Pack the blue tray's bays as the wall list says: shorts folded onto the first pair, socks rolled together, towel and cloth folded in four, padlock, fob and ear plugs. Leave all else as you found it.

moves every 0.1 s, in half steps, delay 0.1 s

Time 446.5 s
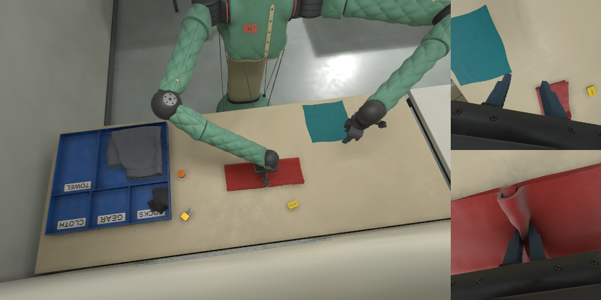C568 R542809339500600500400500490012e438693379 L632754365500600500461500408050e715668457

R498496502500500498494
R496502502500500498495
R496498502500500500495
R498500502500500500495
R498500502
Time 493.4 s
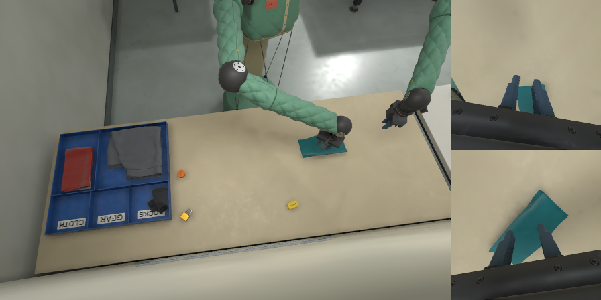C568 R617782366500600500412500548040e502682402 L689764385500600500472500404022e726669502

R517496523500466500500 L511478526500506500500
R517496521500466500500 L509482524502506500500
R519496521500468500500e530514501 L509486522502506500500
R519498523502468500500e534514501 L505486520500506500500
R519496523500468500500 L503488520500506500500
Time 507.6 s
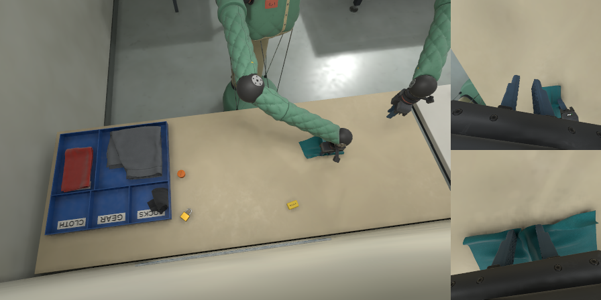C568 R630810365500600500401500489034e519702403 L694758396500600500460500408022e731666512

hold
R496504502500500500497
hold
R498504502500500500497
hold
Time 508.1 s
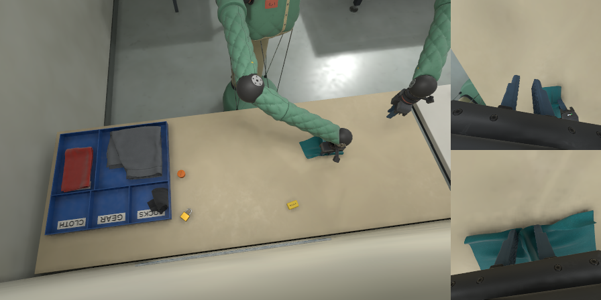C568 R629810365500600500401500489026e519702403 L694758396500600500460500408022e731666512

R496504502500500500497
hold
R496504502498500500497
hold
R498504502500500500497
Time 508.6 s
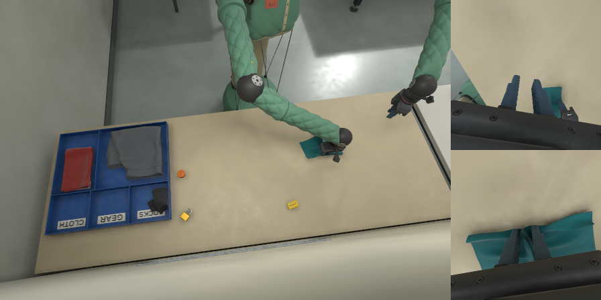C568 R629810365500600500401500489021e519702403 L694758396500600500460500408022e731666512

hold
R496504502500500500497
hold
R496504502500500500497
hold
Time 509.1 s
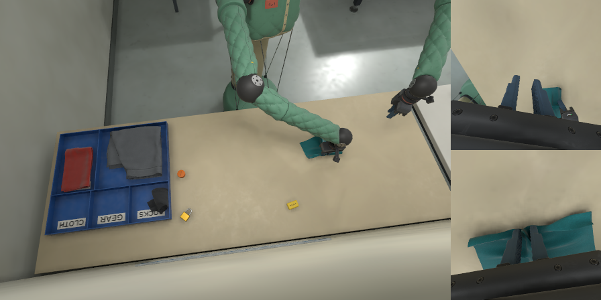C568 R630810365500600500401500489014e519702403 L694758396500600500460500408022e731666512

R496504502500500500497
hold
R496504502500500500497
hold
hold
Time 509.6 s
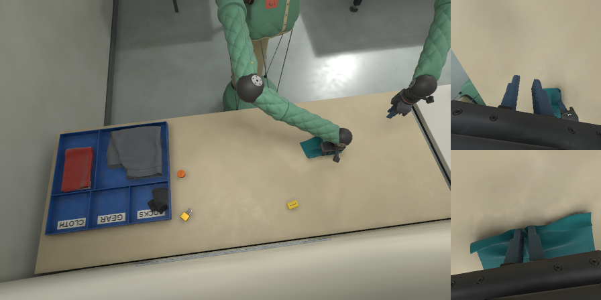C568 R629810365500600500401500489010e519702403 L694758396500600500460500408022e731666512

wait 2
R498498500
R498492498
R498486494
R498482492
R500484488500500500497
R499488482
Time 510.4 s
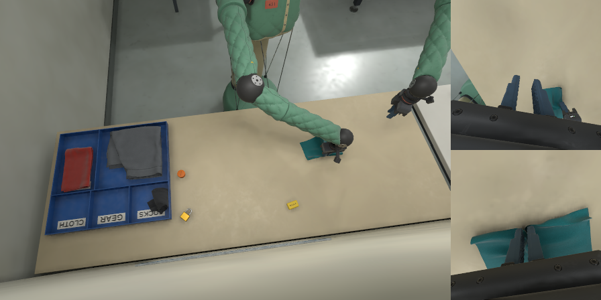C568 R630808363500600500401500489008e519701403 L694758396500600500460500408022e731666513

R499492480
R499494478
R499496482
R500496488
R500496496
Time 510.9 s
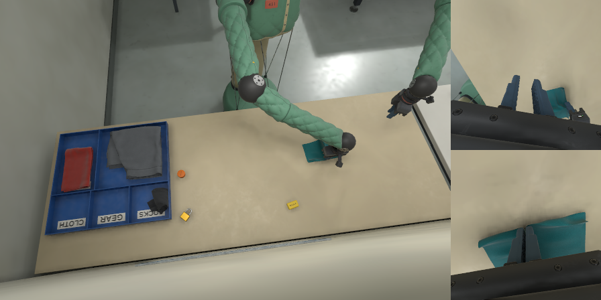C568 R630807358500600500401500489003e521702403 L694758396500600500460500408022e731666513

hold
R498496500
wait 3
R496494502500500500537
R494492502
hold
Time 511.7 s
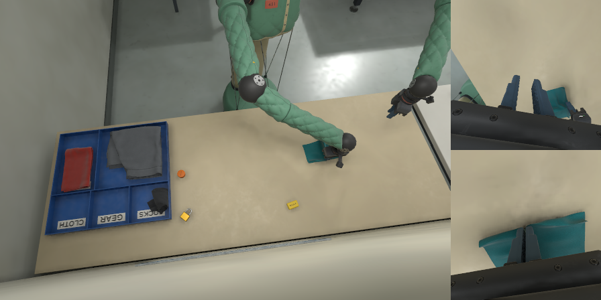C568 R630807357500600500401500489011e521702403 L694758396500600500460500408022e731666513

hold
hold
hold
R496496510
R493496520
R491496528
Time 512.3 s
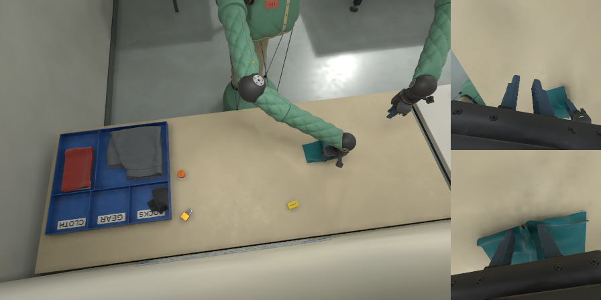C568 R630806358500600500401500489040e520702403 L694758396500600500460500408022e731666513

R491498532
R491498534
R493498532
R495502524
R495508520
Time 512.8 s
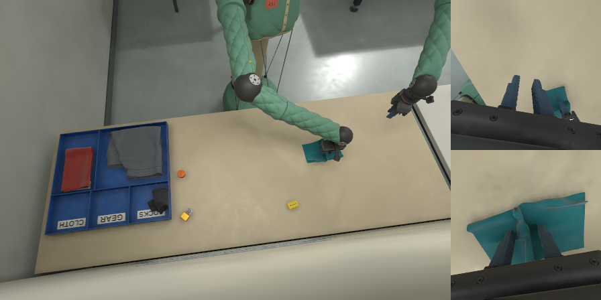C568 R628806366500600500401500489040e517700402 L694758396500600500460500408022e731666513

R495510514e514516503
R496510510e520518503
Re518520503
hold
hold
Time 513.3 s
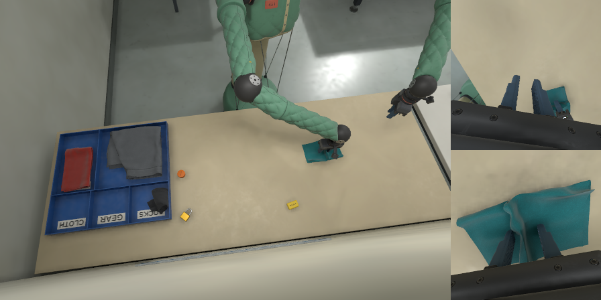C568 R628809370500600500401500489040e516701402 L694758396500600500460500408022e731666513

hold
R496498502500500498497
R494498500
R494498500498500500497
hold
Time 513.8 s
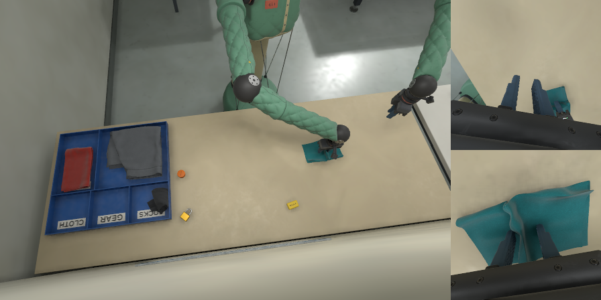C568 R627809369500600500401500489035e516701402 L694758396500600500460500408022e731666513

R498496502500500500497
R498496502
R498496502500500500497
hold
R498498500500500500497
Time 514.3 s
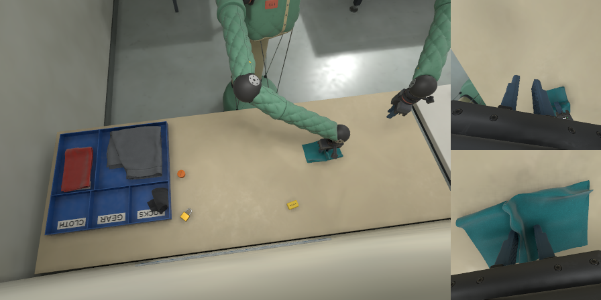C568 R627809369500600500401500489029e516701402 L694758396500600500460500408022e731666513

hold
R498496502500500500497
hold
R498496502500500500497
hold
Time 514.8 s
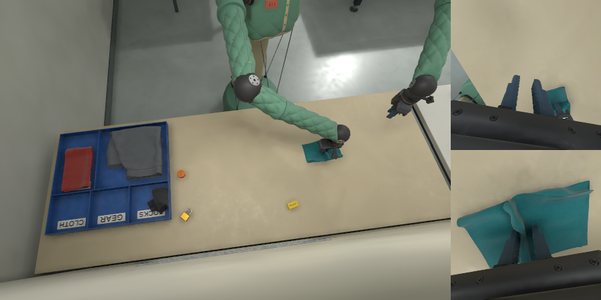C568 R627809369500600500401500489020e516701402 L694758396500600500460500408022e731666513

R498498502500500498497
hold
R496496500500500500497
hold
R498496502500500500497
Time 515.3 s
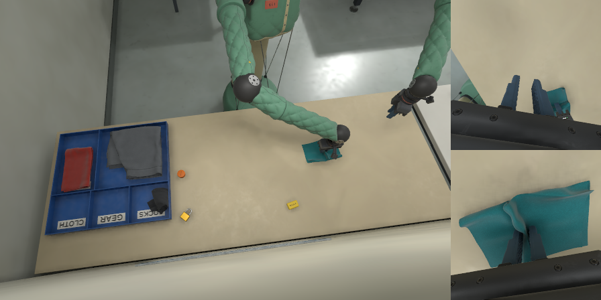C568 R627809369500600500401500489014e516701402 L694758396500600500460500408022e731666513

hold
R498498502500500500497
R498498502500500500495
hold
hold
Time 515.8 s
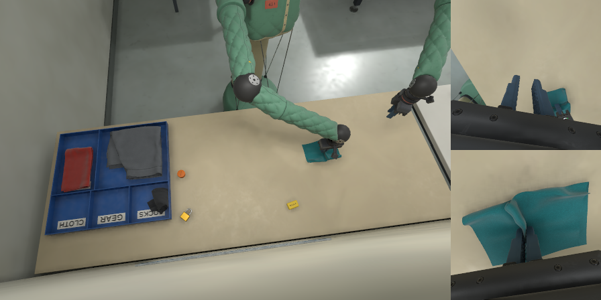C568 R627809370500600500401500489005e516700402 L694758396500600500460500408022e731666513

R498502500
hold
R496502502500500500490
hold
hold
R498498500
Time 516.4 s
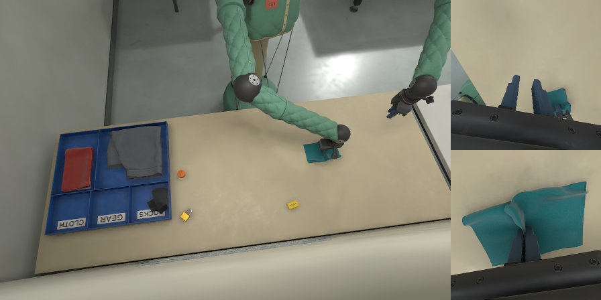C568 R627809370500600500401500489003e516701402 L694758396500600500460500408022e731666513

hold
hold
R498486502
R498472502498502500500
R498458502498504500500
R496448502500504500500
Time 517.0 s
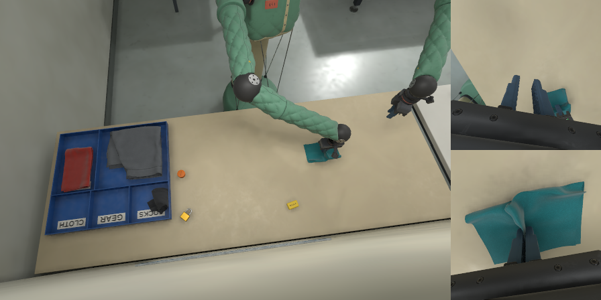C568 R628807369500600500401500490003e515699402 L694758396500600500460500408022e731666513

R496444502502504500500
R498446502500504500500
R500446500500506498500e510480502 Le491512478
R498444500500510498500e506478502
R498444494500518498500 Le491510478
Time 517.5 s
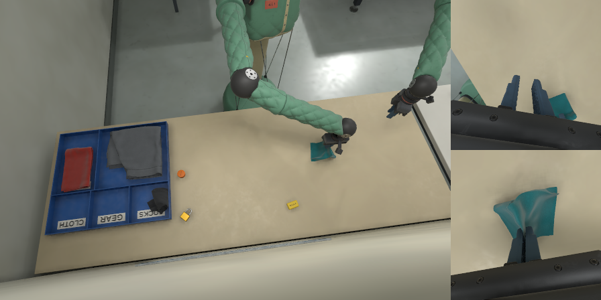C568 R628793369500600500400500494003e513691402 L694758396500600500460500408022e731666513

R500446490500524496500
R501444484500526496500
R499450482500526496500
R501450478500526494500
R503452476498526492500
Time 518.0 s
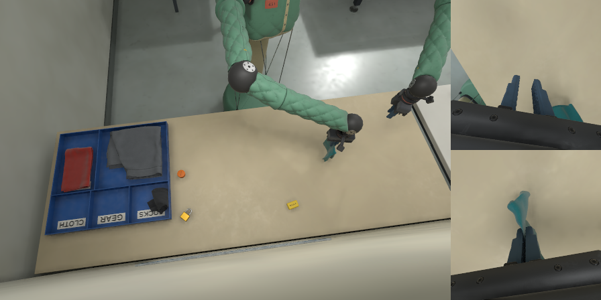C568 R628779366503600499401503515003e510682402 L694758396500600500460500408022e731666513

R503456474496528492500
R503458470496530492500
R505460466496530492500
R507460464496528492500
R507464464496528492500
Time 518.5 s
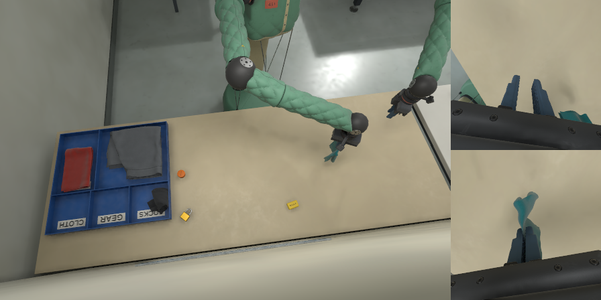C568 R630767358510599495410511541003e508678402 L694758396500600500460500408022e731666513

R505472468496524492500
R503478474498518494500
R499484482498512496500
hold
R498496500
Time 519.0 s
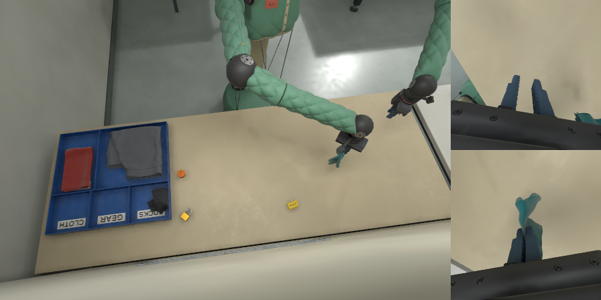C568 R632761349514599490420517558003e509675403 L694758396500600500460500408022e731666513

hold
hold
hold
hold
hold
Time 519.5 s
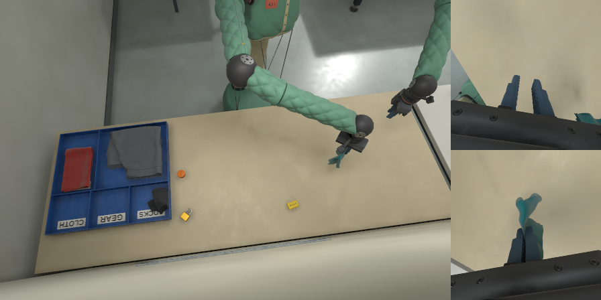C568 R632761349514598489421517558003e509675403 L694758396500600500460500408022e731666513

hold
hold
hold
hold
hold
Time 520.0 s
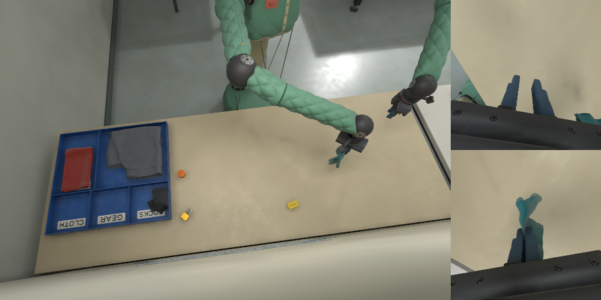C568 R632761349514598489421517558003e509675403 L694758396500600500460500408022e731666513

B501499499
B502496496
B504491492
B507487488
B509483485
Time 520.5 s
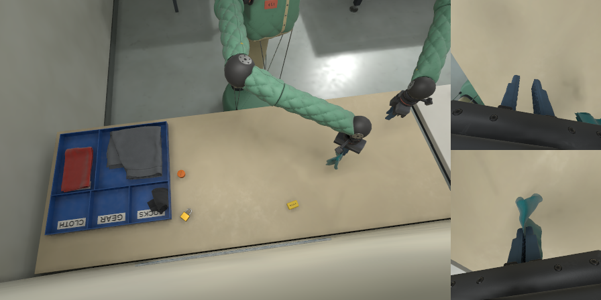C568 R628761347513598489421517559003e505675402 L690758393500600500459500409022e729666508

B511478481
B513474477
B515471474
B516469472
B517465468
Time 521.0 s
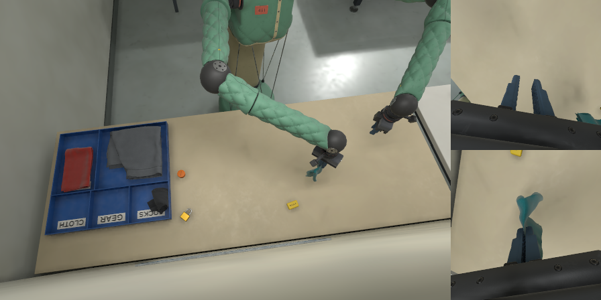C568 R599761331513598488426517565003e482676396 L665758372500600500452500412022e713666485

B519462465
B520459463
B521457461
B522456461
B523453458
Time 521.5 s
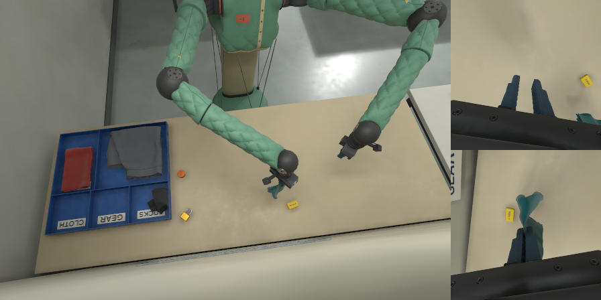C568 R549761311511598487435517574003e442676391 L620758342500600500441500419022e683666448

B522454459
B523453457
B523454458
B523452457
B522453458
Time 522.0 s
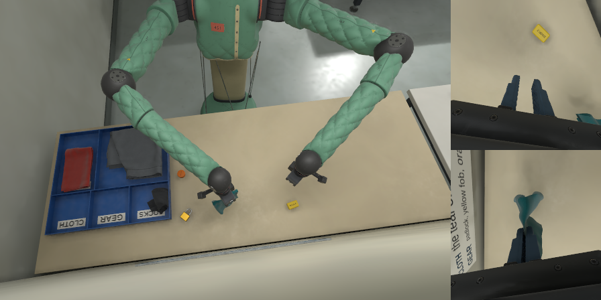C568 R487761295509598485448518584003e393675391 L562758315500600500429500430022e640666410

B522455460
B521456460
B520459463
B519461465
B518463467
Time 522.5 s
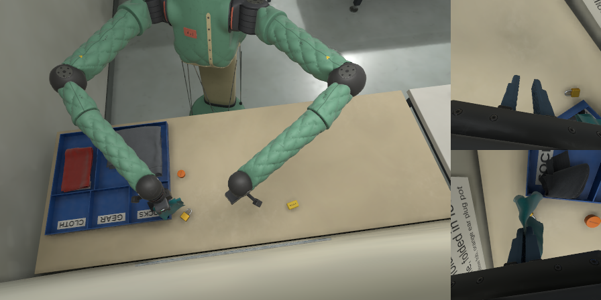C568 R424761290507598484462517591003e347675399 L502758298500600500419500442022e594666380

B517467470
B516469472
B514472475
B512476478
L500496504 B510481482
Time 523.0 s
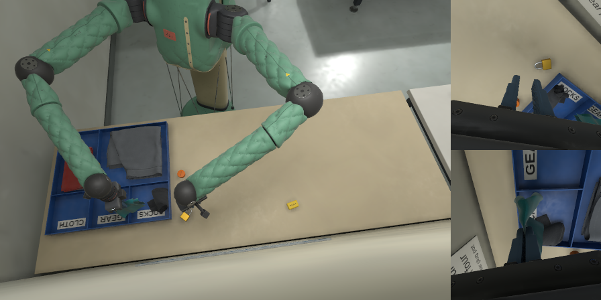C568 R379761292505598483472517594003e314675409 L457758292500600500413500451022e558666362

B508485486
B505489490
B503493494
hold
hold
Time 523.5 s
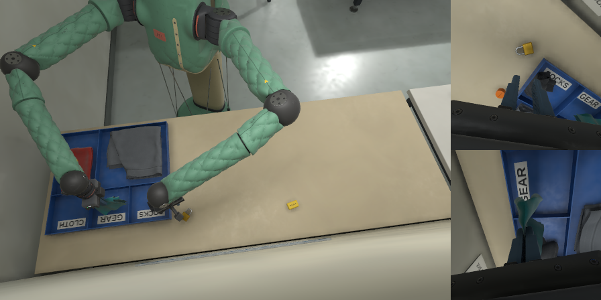C568 R359761295504598483477518596003e300675415 L437758291500600500410500456022e542666356

hold
hold
hold
hold
hold
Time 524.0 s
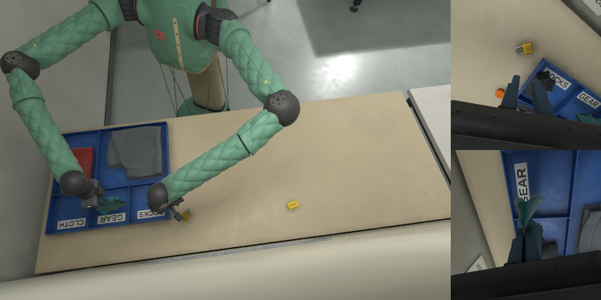C568 R359761295504598483477517596003e300675415 L437758291500600500410500456022e541666356

hold
hold
R484496497498502500500
R466498489
R445498482496504498500
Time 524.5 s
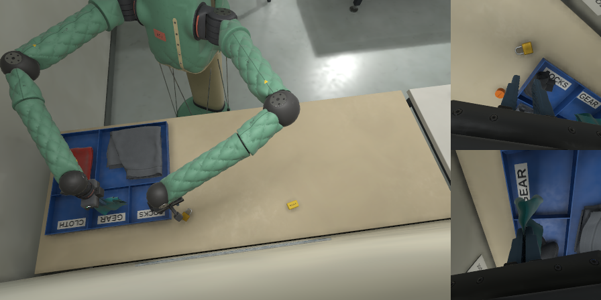C568 R358761294503598482477518596003e300676415 L437758291500600500410500456022e541666356

R433498474494506498500
R427498471492506498500
R431500472492506498500
R433500472492506500500
R431502472492508500500
